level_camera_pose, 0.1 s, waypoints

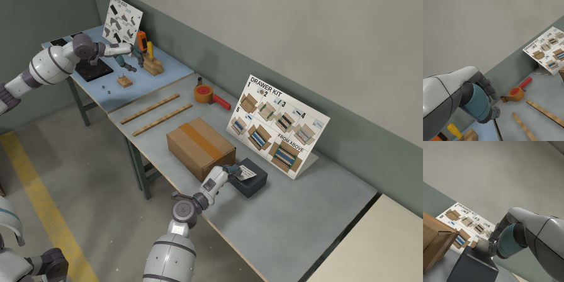R 78 876 693, 64 51 58, 39 -86 34, 0, tips 21 49 153, 30 65 155, 6 68 154. L -367 751 1262, 43 88 21, -80 48 -36, 20, tips 22 -37 153, 30 -77 155, 5 -78 154. Base. Camera 1009, 0 71 70, 100 0 0
R519719423564551558539414534000t500500500i500500500m500500500 L408688566543588521420548464020t500500500i500500500m500500500 B500500500

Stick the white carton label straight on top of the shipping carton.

R509707435563551558539414534001t500505499i500497499m500499500 L426691549543589516415546473006t500494500i500510500m500508500
